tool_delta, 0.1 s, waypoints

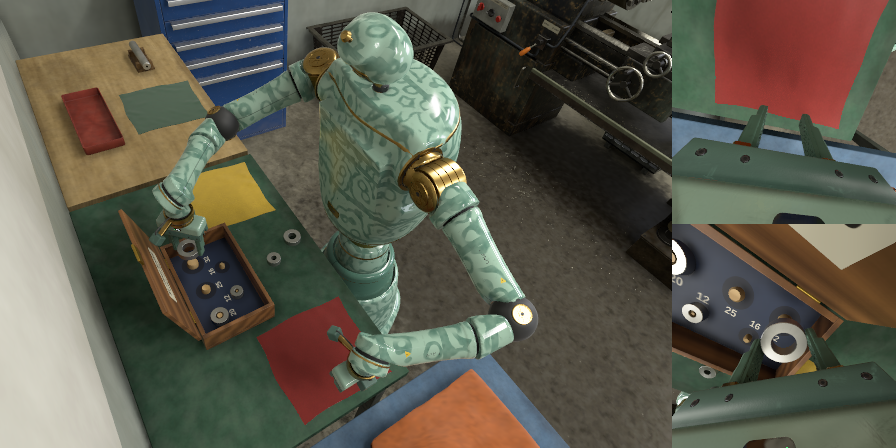R -296 981 701, 1 100 0, -98 1 20, 58. L 131 997 374, -10 98 15, 84 0 54, 45. Base. Camera 1077, 8 77 64, 99 -10 0

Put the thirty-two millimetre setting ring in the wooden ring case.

R499500505500500500490 L501500500500500500500 B500500500
